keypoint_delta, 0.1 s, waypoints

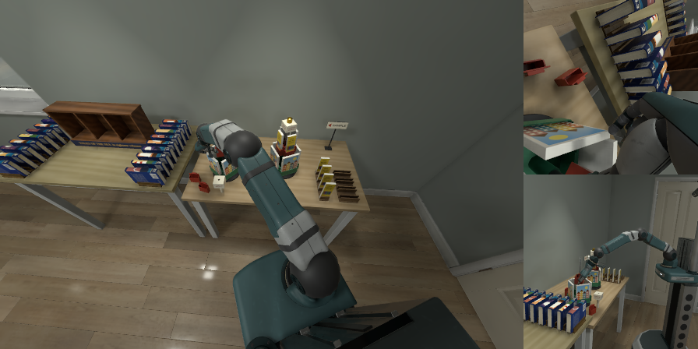R -284 662 711, 30 84 46, -95 24 19, 39, tips 16 10 124, 15 84 125, 6 44 74. Base. Head -19 50. Camera 873, 0 77 64, 100 0 0

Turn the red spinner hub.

R490496511495508489504503493t500500500i500500500m500500500 B500500500 E496500
